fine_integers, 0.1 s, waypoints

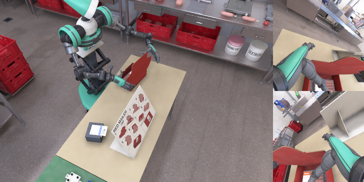R 616 -145 993, 9 92 -39, 94 -20 -26, 96, tips 15 -36 106, 21 130 107, 4 130 108, -13 131 105, -30 124 85. L 613 149 995, 12 -91 -39, -93 -24 26, 96, tips 15 36 107, 21 -130 107, 4 -130 108, -12 -130 105, -29 -121 89. Base. Camera 1303 -983 2119, -38 52 -77, 80 60 1
61613,-14485,99274,-17248,-11657,-8767,9600,1515,-3642,10579,2099,12996,10672,387,13005,10846,-1278,13063,10462,-3041,12391,8483,61289,14872,99472,17537,-11312,9023,9600,1473,3642,10657,2140,-12984,10749,412,-12983,10843,-1220,-13026,10506,-2919,-12055,8870,0,0,0

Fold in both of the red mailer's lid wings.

62186,-12972,99393,-16790,-11795,-8592,9600,1531,-3640,10576,2094,12998,10667,392,13018,10839,-1273,13069,10455,-3085,12541,8370,61805,13537,99587,17074,-11501,8997,9600,1518,3665,10667,2134,-13013,10728,418,-12987,10856,-1209,-13055,10472,-3007,-12416,8512,-3,20,1
